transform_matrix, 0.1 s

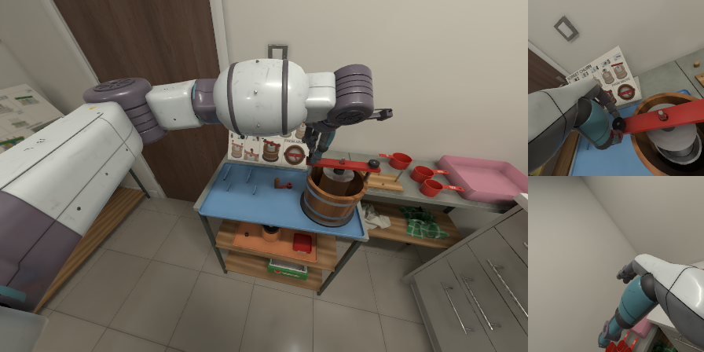R 458 -625 472, 94 29 -19, 34 -89 30, 119, tips 21 -14 152, 30 130 154, 6 130 155. L 711 -62 247, 1 4 -100, -95 -31 -2, 13, tips 17 -34 153, 27 -79 155, 9 -56 87. Base. Head 10 43. Camera 222 14 586, 72 13 -68, 17 -99 0
right matrix: 0.080 0.341 0.937 0.458 0.347 -0.890 0.295 -0.625 0.935 0.301 -0.189 0.472; gripper: 0.119; thumb: 0.021 -0.014 0.152; index: 0.030 0.130 0.154; middle: 0.006 0.130 0.155
left matrix: 0.307 -0.952 0.008 0.711 -0.951 -0.306 0.040 -0.062 -0.036 -0.020 -0.999 0.247; gripper: 0.013; thumb: 0.017 -0.034 0.153; index: 0.027 -0.079 0.155; middle: 0.009 -0.056 0.087
base: 0.000 0.000 0.000
head: 0.171 0.748

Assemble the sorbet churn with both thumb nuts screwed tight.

right matrix: 0.080 0.341 0.937 0.458 0.347 -0.890 0.295 -0.625 0.934 0.302 -0.189 0.472
left matrix: 0.306 -0.952 0.008 0.711 -0.951 -0.305 0.040 -0.062 -0.035 -0.019 -0.999 0.247; gripper: 0.000; thumb: 0.015 -0.054 0.149; index: 0.031 -0.061 0.150; middle: 0.009 -0.056 0.086
